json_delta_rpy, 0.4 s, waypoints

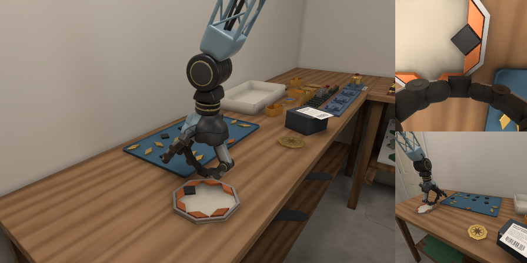R 694 103 44, 7 -4 -100, 93 -36 8, 22, tips 0 -25 158, 30 113 166, 0 19 160, -30 113 166. Camera 515 715 445, 28 -87 -41, -96 -30 -2

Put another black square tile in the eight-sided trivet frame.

{"arm": {"position": {"x": 0.5, "y": 19.6, "z": -12.8}, "rotation": {"roll": 0.2, "pitch": -0.1, "yaw": 0.1}, "grip": 0.04, "thumb": {"thumb_x": 0.0, "thumb_y": 1.5, "thumb_z": -1.5}, "index": {"index_x": 0.0, "index_y": 0.4, "index_z": -0.3}, "middle": {"middle_x": 0.0, "middle_y": -3.3, "middle_z": -1.4}, "ring": {"ring_x": 0.0, "ring_y": 1.2, "ring_z": -0.7}}}
